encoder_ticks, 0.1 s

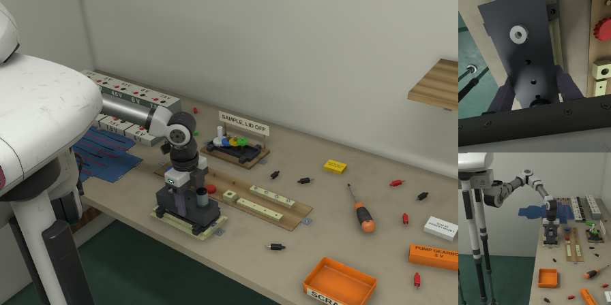R joints -56 104 105 127 87 70 29, 617 -35 54, -1 -1 -100, 99 -14 -1, 59. Torso joints 642. Camera -229 -677 892, 72 44 -55, 49 -87 -6
1412,3228,3240,3497,3038,2840,2378,59,642

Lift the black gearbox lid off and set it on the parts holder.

1404,3244,3212,3500,3008,2853,2386,53,642
